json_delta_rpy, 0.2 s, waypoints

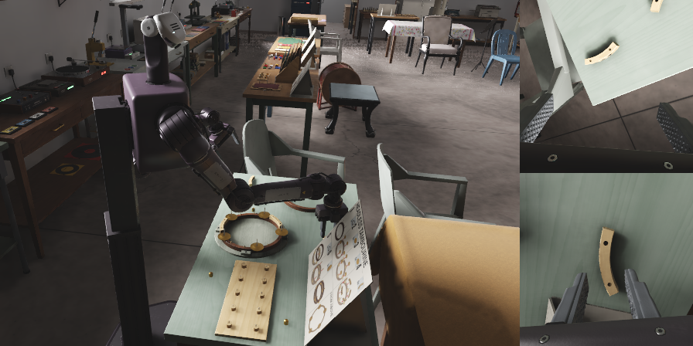R 611 -245 61, 0 0 -100, 98 -18 0, 38. L 399 320 195, 46 13 -88, -78 -41 -47, 110. Base. Camera -151 -1359 973, 35 82 -45, 93 -37 3

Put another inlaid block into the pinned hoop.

{"right": {"position": {"x": -0.8, "y": 0.6, "z": -0.8}, "rotation": {"roll": 0.0, "pitch": 0.1, "yaw": 0.1}}, "left": {"position": {"x": 0.1, "y": -0.1, "z": -0.1}}, "base": {"forward": -0.1, "left": 0.1, "turn_left": 0.0}}
